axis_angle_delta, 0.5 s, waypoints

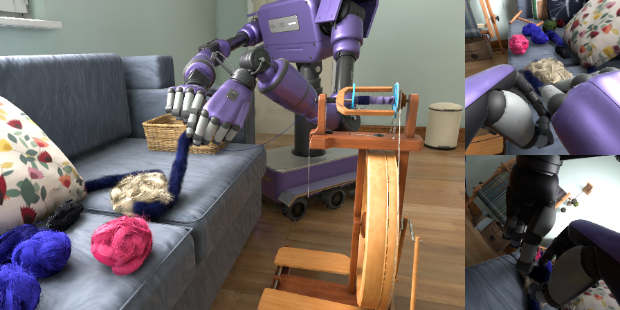R 907 485 615, 39 46 -80, 30 76 58, 27, tips 26 45 218, 28 120 220, 9 76 129, -17 70 116, -37 68 104. L 887 512 588, 32 -44 -84, -63 -76 15, 0, tips 29 -67 196, 32 -92 198, 11 -79 110, -18 -75 98, -39 -73 89. Camera 1267 1570 885, -41 -86 -29, -90 44 -4

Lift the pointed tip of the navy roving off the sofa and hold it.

right position: -0.2 0.1 -0.1; gripper: 2.4; thumb: 0.0 0.3 0.0; index: 0.0 -0.4 0.0; middle: 0.0 0.1 0.0; little: 0.0 0.0 0.0
left position: 0.0 0.0 0.0; rotation: 0.24 -0.62 -0.75 0.1; gripper: 0.0; thumb: 0.1 -1.0 -0.4; index: 0.2 0.9 -0.5; middle: 0.0 0.0 0.0; ring: 0.0 -0.1 0.0; little: 0.1 0.0 0.0
